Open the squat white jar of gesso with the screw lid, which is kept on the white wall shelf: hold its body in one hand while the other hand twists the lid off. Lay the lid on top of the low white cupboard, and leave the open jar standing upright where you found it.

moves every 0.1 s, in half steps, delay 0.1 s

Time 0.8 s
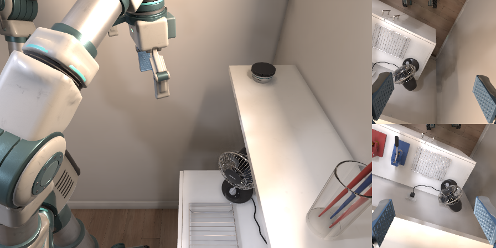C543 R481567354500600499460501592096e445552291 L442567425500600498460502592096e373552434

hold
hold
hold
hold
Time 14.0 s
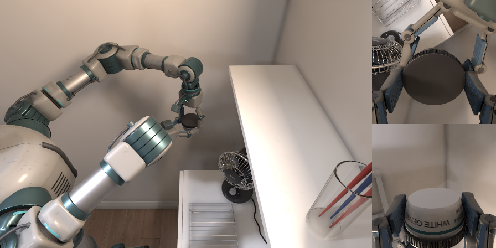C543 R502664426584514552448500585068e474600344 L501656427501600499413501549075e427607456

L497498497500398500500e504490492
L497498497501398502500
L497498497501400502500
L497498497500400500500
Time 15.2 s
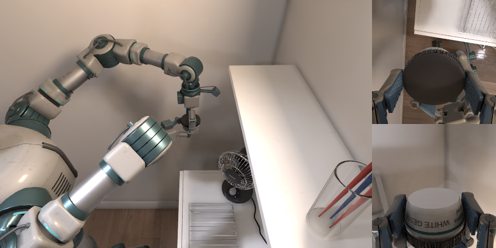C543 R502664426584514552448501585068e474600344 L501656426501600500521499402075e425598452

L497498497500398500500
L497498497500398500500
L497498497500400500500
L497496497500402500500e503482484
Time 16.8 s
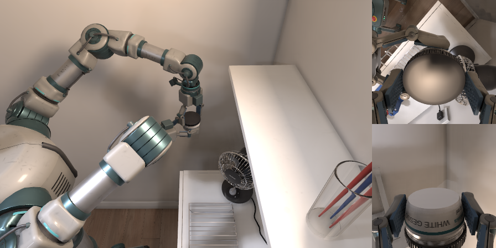C543 R502663426585513552448500585068e474600344 L501654426500600500575500566075e424587445

hold
L499496496
hold
hold
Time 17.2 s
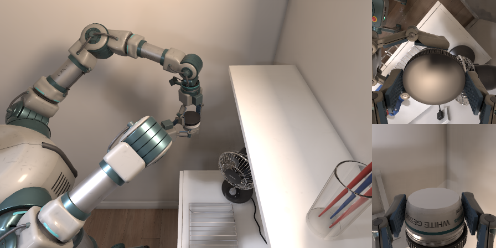C543 R502663426585514552448500585068e474600344 L501654427500600500575500566075e424587445

hold
hold
hold
hold
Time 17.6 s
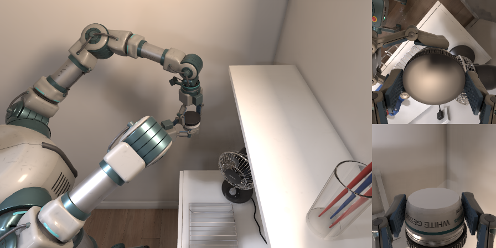C543 R502663426585514552448500585068e474600344 L501654426500600500576500566075e424587445

hold
hold
hold
hold
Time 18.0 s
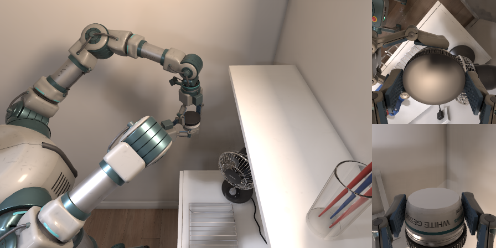C543 R502663426585514552448500585068e474600344 L501654426500600500576500566075e424587445

hold
hold
hold
hold
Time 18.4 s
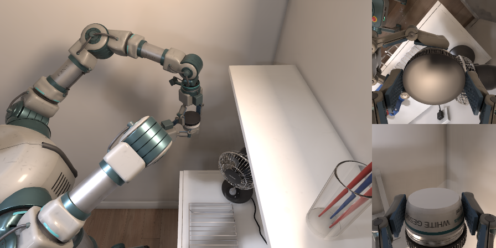C543 R502663426585514552448500585068e474600344 L501654426500600500576500566075e424587445

hold
hold
hold
hold
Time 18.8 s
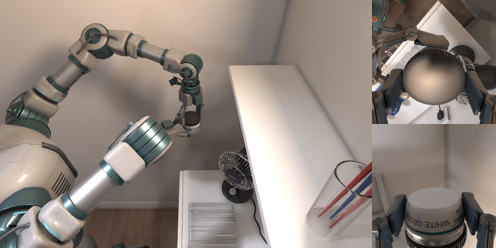C543 R502663426585514552448500585068e474600344 L501654426500600500576500566075e424587445

hold
hold
hold
hold
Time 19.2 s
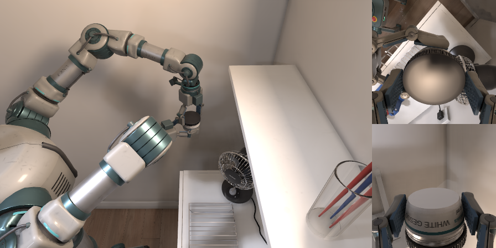C543 R502663426585514552448500585068e474600344 L501654426500600500576500566075e424587445

hold
L497490497
L497484499
L501476510
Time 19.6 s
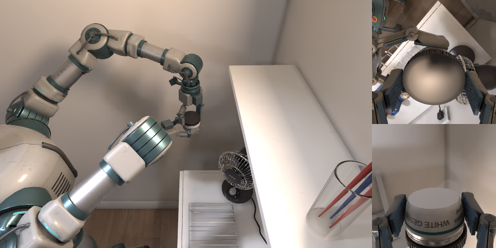C543 R502663426585514552448500585068e474600344 L501653427500600500576500566075e424586445

L506472527
L513478548
L520490565
R499496496 L523512573500502500500e522552516
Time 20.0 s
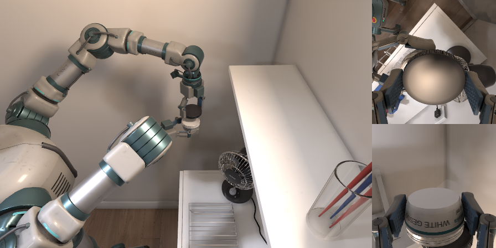C543 R502663426585514552448500585068e474600344 L503649433500600499576500565075e424587446

R501490491 L520534571
R504476478500504500500 L518556557502502499500
R508460464500508500500 L514574539
R514440450500512500500 L508588518e519566515
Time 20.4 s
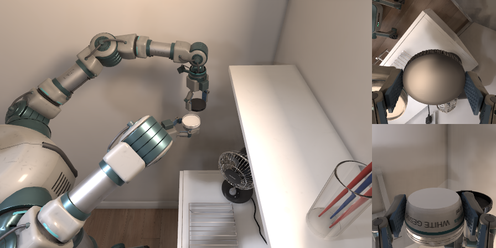C543 R502662425585514551449500586068e474598342 L508656449499600499576501564075e428597449

R519424440500516500500 L503594503501502497500
R524412442502518499500 L501596491
R526406450501518497500 L500598485
R528400464499516498500 L498598480502502499500
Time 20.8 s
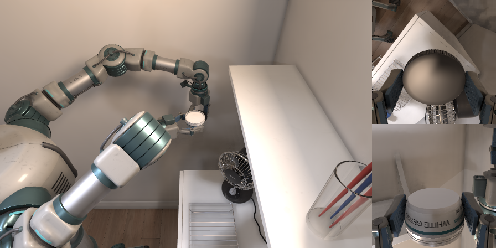C543 R506647413590514542458500591068e474587332 L510677452500600499577501564075e431609452

R529396478500516500500 L495596477
R528396495500516500500 L494594473
R528396510500514500500 L494594468499502498500
R531402524500512500500 L494594468
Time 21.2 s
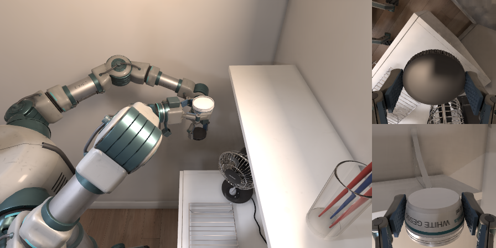C543 R513625409594514530469500595068e471577324 L510699447499600500577500563075e434620452

R533410532501510497500 L492592469
R544428534501506497500 L492592467
R556450533 L492590463e512572479
R573472525499502498500 L492590461499502498500e513572475
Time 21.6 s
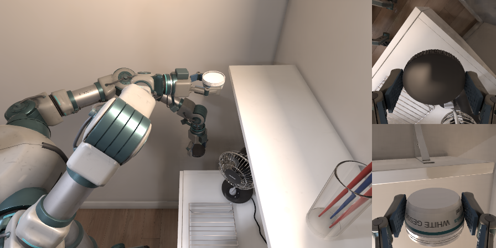C543 R521607416596514523477500597068e467574327 L509721441500600500578500563075e437631448

R586490519 L492590461
R591498517 L493590458
R589504518 L492588461
R583506516 L492582469
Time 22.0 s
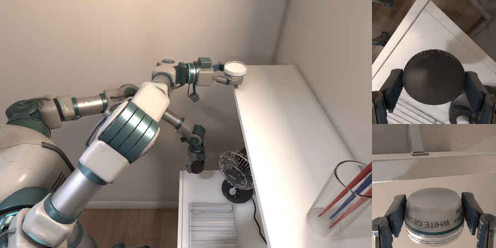C543 R539603422597515521479501598068e470581332 L508742433500600499578501562075e439646442

R573506513 L492576475
R555510510501498497500 L495566483
R540512506 L495554491
R524512503 L496536495
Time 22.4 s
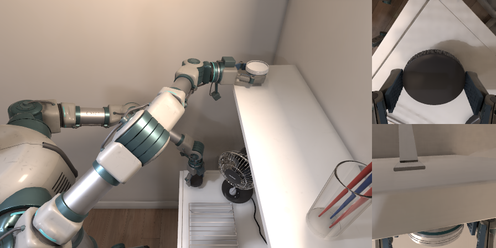C543 R556605425597514521478500598068e473592339 L507760428500600499578501562075e440661432

R513512500 L494522495
R503508497 L494510495
R499502496 L495502497
hold
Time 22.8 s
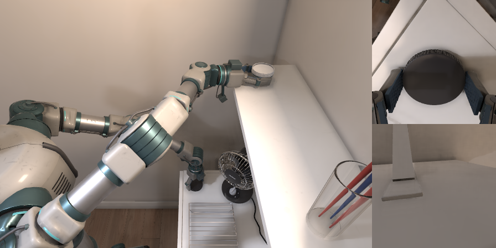C543 R561608426597514522478500598068e474596341 L507767428500600499578500562075e439668425

R497500497
hold
hold
R499498496500500500528 L493498498502502499521
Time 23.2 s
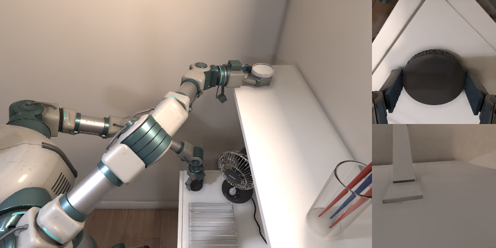C543 R561608426597514522478500598068e474596341 L507767428500600499578500562075e439669424

R497498497
R492496494 L495492497501500497500
R483494493 L497480497
R469490489 L493466498
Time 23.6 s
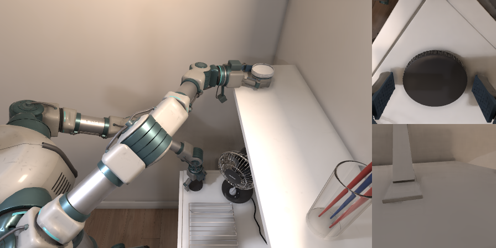C543 R560608426597514522478500598093e474596341 L507767428501600500579500562096e439668425

R457486484 L491452499
R442484481 L487440498
R426482479 L480432498
R418482478 L477426499
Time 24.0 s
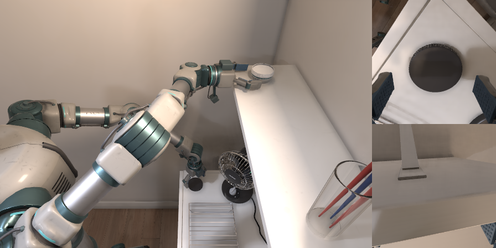C543 R551607424597513522478500597096e473589336 L506758428501600500579499562096e440658435

R413484475 L475424500
R417486476 L475430500
R429488480e478470490 L479440498
R451490484 L486456496
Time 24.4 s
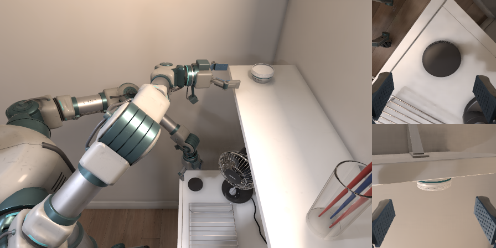C543 R533604420597513523477500597096e470579330 L501743428502600500579498562096e438642446

R470492491 L491472497
R487496493 L495486497
hold
hold
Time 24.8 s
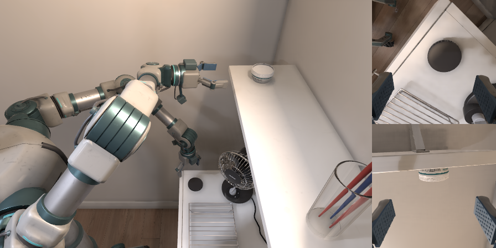C543 R526603419597514522478500597096e467575329 L499737428501600500579499562096e436637449

hold
hold
hold
hold
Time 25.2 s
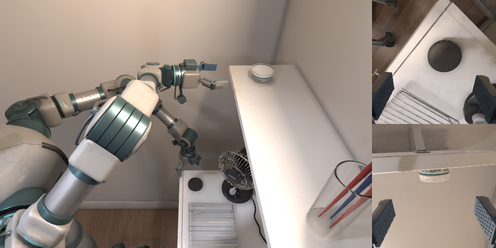C543 R526603419597514522478500598096e467575329 L499737428501600500579499562096e436637449

hold
hold
hold
hold
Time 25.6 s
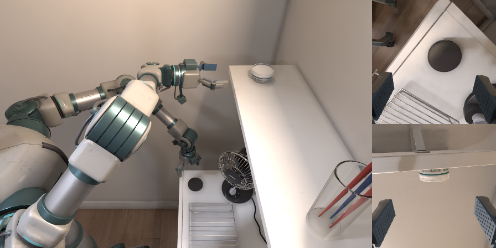C543 R526603419597514522478500598096e467575329 L499737428501600500579499562096e436637449

hold
hold
hold
hold
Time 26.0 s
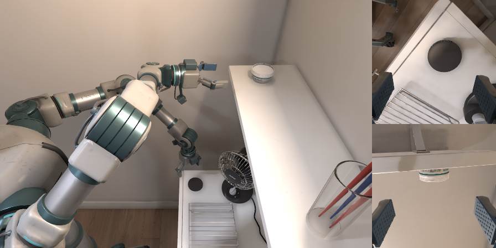C543 R526603419597514522478500598096e467575329 L499737428501600500579499562096e436637449

hold
hold
hold
hold
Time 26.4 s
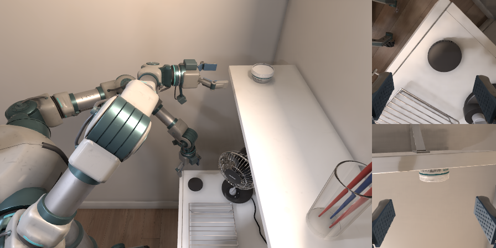C543 R526603419597514522478500598096e467575329 L499737428501600500579499562096e436637449

done
